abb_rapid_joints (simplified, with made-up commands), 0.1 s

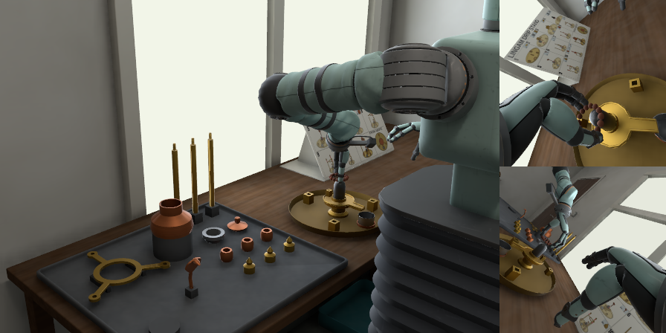R joints -2 29 26 87 133 -99 -52, 378 -372 150, 35 52 -78, 45 64 63, 81, tips 13 -10 103, 20 89 104, 5 90 105. L joints 78 16 -95 87 56 -50 73, 418 -121 126, -1 0 -100, -65 76 1, 46, tips 12 -8 104, 20 -66 105, 5 -67 105. Torso joints 346. Base. Camera -409 1063 698, 66 -66 -36, -71 -70 0
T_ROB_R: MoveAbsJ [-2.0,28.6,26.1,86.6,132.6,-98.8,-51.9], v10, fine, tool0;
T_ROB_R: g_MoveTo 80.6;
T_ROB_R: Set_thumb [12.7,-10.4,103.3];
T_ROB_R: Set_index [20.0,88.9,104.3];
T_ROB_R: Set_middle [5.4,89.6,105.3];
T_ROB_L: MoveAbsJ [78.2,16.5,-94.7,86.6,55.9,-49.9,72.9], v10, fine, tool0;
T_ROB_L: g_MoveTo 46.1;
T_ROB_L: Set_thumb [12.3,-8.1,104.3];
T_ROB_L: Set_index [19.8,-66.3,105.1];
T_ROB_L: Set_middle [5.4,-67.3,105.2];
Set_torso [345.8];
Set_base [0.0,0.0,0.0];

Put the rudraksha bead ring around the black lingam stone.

T_ROB_R: Set_thumb [12.6,-10.3,103.3];
T_ROB_L: MoveAbsJ [78.1,15.0,-94.4,84.7,55.8,-49.6,72.4], v80, fine, tool0;
T_ROB_L: g_MoveTo 31.6;
T_ROB_L: Set_thumb [12.6,-19.3,103.4];
T_ROB_L: Set_index [19.8,-60.8,104.3];
T_ROB_L: Set_middle [5.3,-61.3,104.2];
Set_base [0.1,0.0,0.0];
